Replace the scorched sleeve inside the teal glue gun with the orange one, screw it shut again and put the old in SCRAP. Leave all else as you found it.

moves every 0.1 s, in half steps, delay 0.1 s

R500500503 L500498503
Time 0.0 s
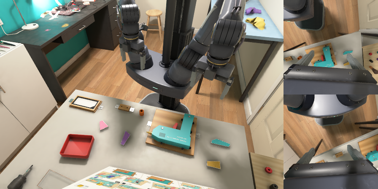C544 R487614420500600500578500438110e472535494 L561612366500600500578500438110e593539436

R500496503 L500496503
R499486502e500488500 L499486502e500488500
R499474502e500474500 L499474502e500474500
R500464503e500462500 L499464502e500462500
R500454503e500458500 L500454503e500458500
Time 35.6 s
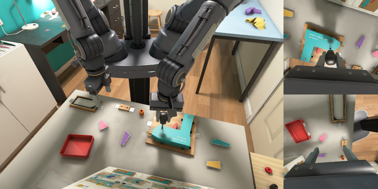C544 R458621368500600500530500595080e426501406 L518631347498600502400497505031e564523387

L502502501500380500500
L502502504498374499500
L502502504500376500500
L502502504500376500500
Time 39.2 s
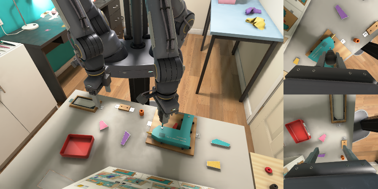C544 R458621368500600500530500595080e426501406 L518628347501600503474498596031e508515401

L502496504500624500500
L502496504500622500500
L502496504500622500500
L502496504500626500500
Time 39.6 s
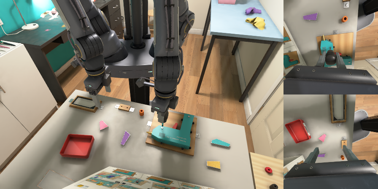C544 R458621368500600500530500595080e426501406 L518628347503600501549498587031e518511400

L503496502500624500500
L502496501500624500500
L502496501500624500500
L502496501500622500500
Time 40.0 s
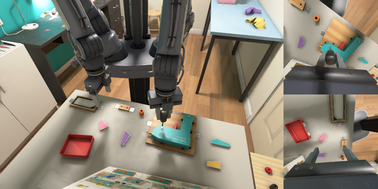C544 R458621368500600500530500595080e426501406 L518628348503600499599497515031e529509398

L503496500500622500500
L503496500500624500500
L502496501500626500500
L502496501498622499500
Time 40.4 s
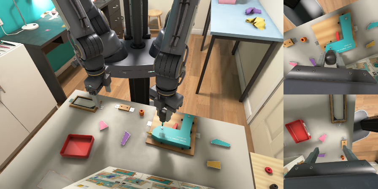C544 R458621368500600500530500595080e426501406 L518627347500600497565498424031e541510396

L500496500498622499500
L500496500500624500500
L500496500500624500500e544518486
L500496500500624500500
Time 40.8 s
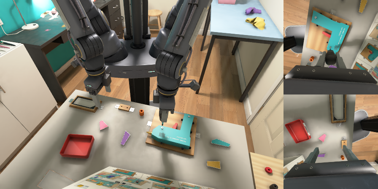C544 R458621368500600500530500595080e426501406 L518626347498600497482497402031e552512393

L497496500500624500500
L499496502500626500500
L499496502500624500500
L499496502500616500500
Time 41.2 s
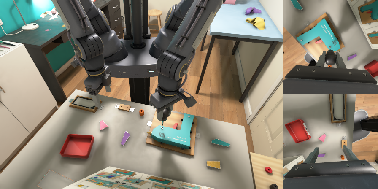C544 R458621368500600500530500595080e426501405 L518626346497600500412498453031e560516391

L499498502500574500500
L498498503500530500500
hold
hold
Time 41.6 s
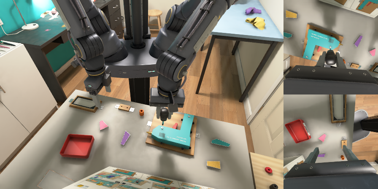C544 R458621368500600500530500595080e426501405 L518626346498600502400498506031e565520389

hold
hold
L502510501
L502520501
L502522501
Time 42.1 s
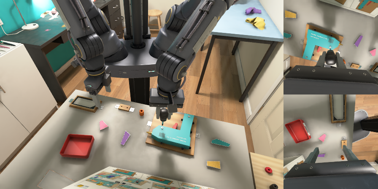C544 R458621368500600500530500595080e426501405 L518627346498600502400498506031e565520389

L500516500
L499512502
L500510503499492502500
L502504501499450502500
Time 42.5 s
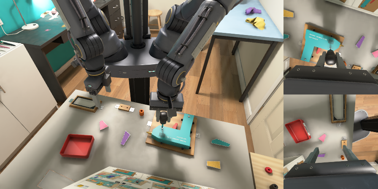C544 R458621368500600500530500595080e426501405 L518631346498600502400498506031e564522387

L502502501500406500500
L502502501500380500500
L502502501498374499500
L502502504500374500500e449476513
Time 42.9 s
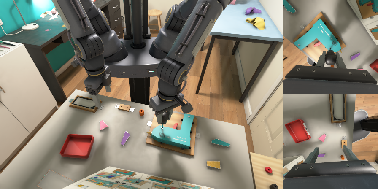C544 R458621369500600500530500595080e426501405 L518631346497600500418497443031e560519388

L500502503500374500500
L500502503500374500500
L500502503500374500500
L500502503500374500500
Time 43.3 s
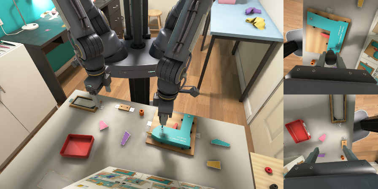C544 R458621369500600500530500595080e426501406 L518631347498600498493498400031e550514391

L500502503498376499500
L499502504498376499500
L500502503499372502500
L500502503499374502500
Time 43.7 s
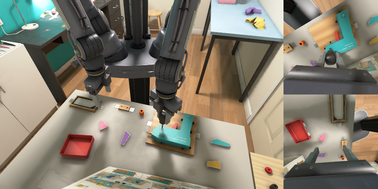C544 R458621368500600500530500595080e426501406 L518631347501600497574497433031e539511394

L499502502500376500500
L499502502500376500500
L499502502498372499500
L499502502498374499500
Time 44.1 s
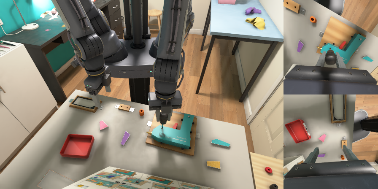C544 R458621368500600500530500595080e426501406 L518631347502600499599498515031e528511396

L499502502500372500500e437514506
L500502500500374500500
L500502500498376499500
L500502500498374499500
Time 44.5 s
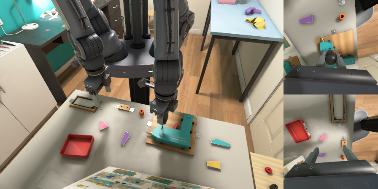C544 R458621368500600500530500595080e426501405 L518631347502600502549497587031e516513398

L500502500500374500500
L500502500500372500500
L500502500498372499500
L502502501498374499500
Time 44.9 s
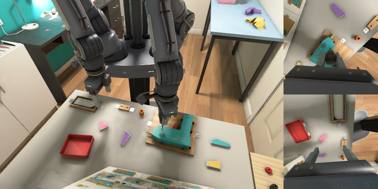C544 R458621368500600500530500595080e426501405 L518631347500600503473497596031e507517400

L503502500500374500500
L503502500500376500500
L502502501500384500500
L502494501498424499500
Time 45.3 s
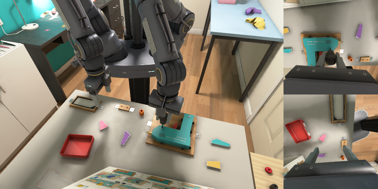C544 R458621368500600500530500595080e426501405 L518631346498600502404497529031e499521402

L502486501500478500500e485506509
L500486503500538500500e506492502
L499490504500582500500
L500494503500604500500
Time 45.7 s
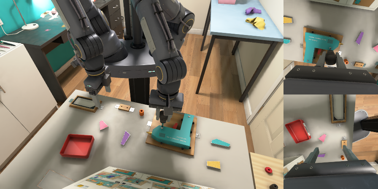C544 R458621368500600500530500595080e426501405 L518629346498600502404498527031e496523403

L500494503500608500500
L500494503500608500500
L500494503500610500500
L500494503500610500500
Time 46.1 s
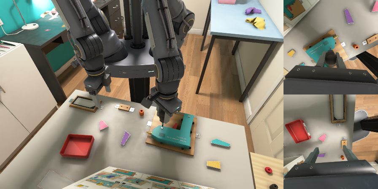C544 R458621368500600500530500595080e426501405 L518628347500600503442498581031e503517402

L500494503500606500500
L501494506500606500500
L502494504500608500500
L502494504500608500500
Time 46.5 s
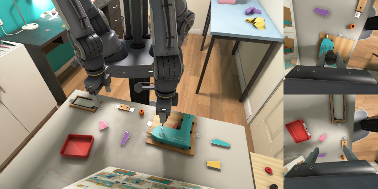C544 R458621368500600500530500595080e426501405 L517627347502600502526497597031e512513401

L503494502500610500500
L503494502500608500500e539490495
L502494504500606500500
L502494504500606500500
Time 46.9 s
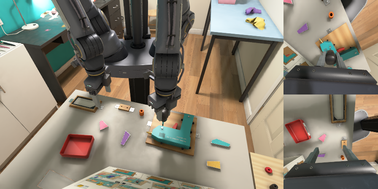C544 R458621368500600500530500595080e426501405 L518626347503600500587497549031e521510400

L502494501500600500500
L502496501500566500500
L502498501500524500500
hold
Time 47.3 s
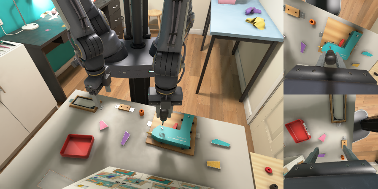C544 R458621368500600500530500595080e426501405 L518626347502600498600497494031e529508399

L500498503500500500500
L500500503
L500510503
L500518503
L500520503502500501500
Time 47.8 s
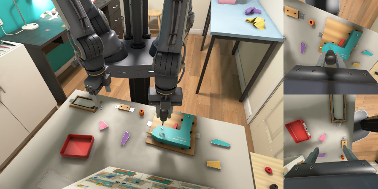C544 R458621368500600500530500595080e426501405 L518626347503600498600497493031e529509399

L500518503
L500512503
L500510503498492499500
L499504502500456500500
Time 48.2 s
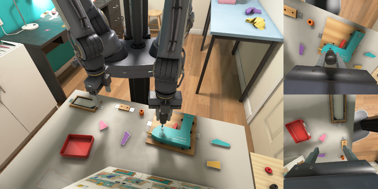C544 R458621368500600500530500595080e426501405 L518630347502600499600498493031e529511396

L499502502500416500500
L499502502500396500500
L499502502500388500500
L499502502500390500500
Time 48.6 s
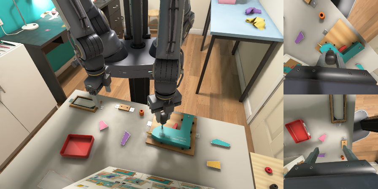C544 R458621368500600500530500595080e426501405 L518631347502600500591498542031e522512397

L499502502500388500500
L499502502500388500500
L500502500500390500500
L502502501500390500500e452522506
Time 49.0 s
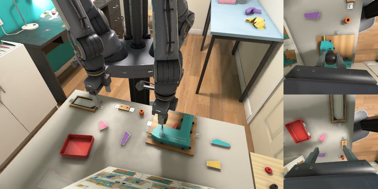C544 R458621368500600500530500595080e426501405 L517631347502600502534498594031e513514399

L502504501500388500500
L502504501500388500500
L502504501500388500500
L502502501500390500500
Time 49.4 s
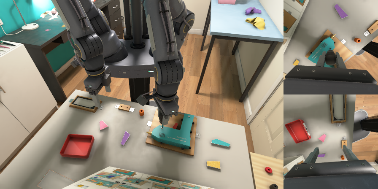C544 R458621369500600500530500595080e426501405 L517631347500600502456498590031e505518401

L502502501500388500500
L502502501500390500500
L502502501500394500500
L502502501500434500500
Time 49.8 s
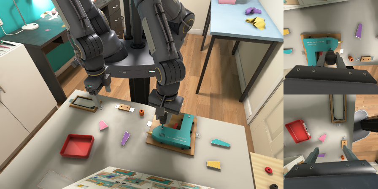C544 R458621368500600500530500595080e426501405 L518631346498600501405498532031e497522402

L500502503500474500500
hold
hold
L500494503
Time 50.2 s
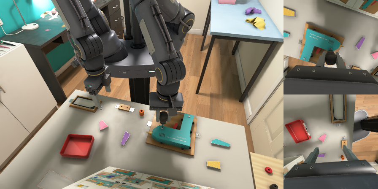C544 R458621368500600500530500595080e426501405 L518631346498600501400498503031e494524403

L502486504499508502500
L509484507499546502500e517484501
L515488510500588500500
L519492512500610500500
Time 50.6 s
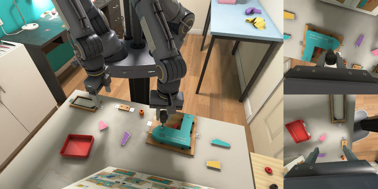C544 R458621368500600500530500595080e426501406 L518629347498600501401498516031e496522404

L520492513500614500500
L520492513500616500500
L520492513500618500500
L520492513500616500500
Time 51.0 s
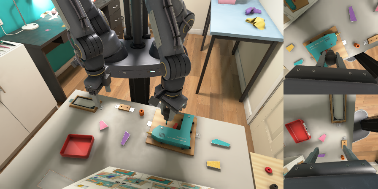C544 R458621368500600500530500595080e426501406 L522628349499600502444498583031e506515403

L522490514500616500500
L522490514500618500500
L520492513500616500500
L521492512500618500500
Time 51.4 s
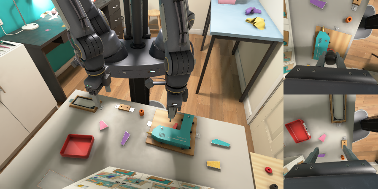C544 R458621368500600500530500595080e426501406 L526626351501600502525498597031e518509403

L523494513500616500500
L523494513500614500500
L521494512500616500500
L521494512500616500500e555490505
